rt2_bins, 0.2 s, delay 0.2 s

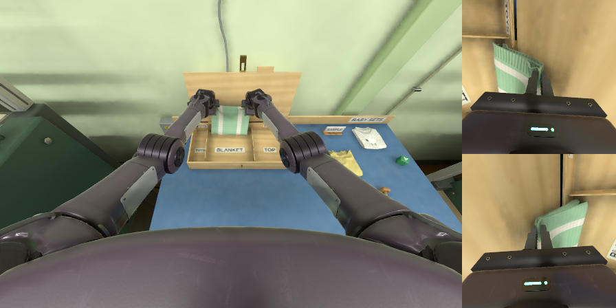R 811 -91 193, 62 7 -78, -79 6 -62, 7. L 811 96 195, 62 -7 -78, 79 5 61, 7. Base. Head 0 57. Camera 129 0 786, 54 0 -84, 0 -100 0

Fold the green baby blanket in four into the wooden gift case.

0 118 128 133 128 130 128 243 119 129 133 126 129 128 245 128 128 128 128 128
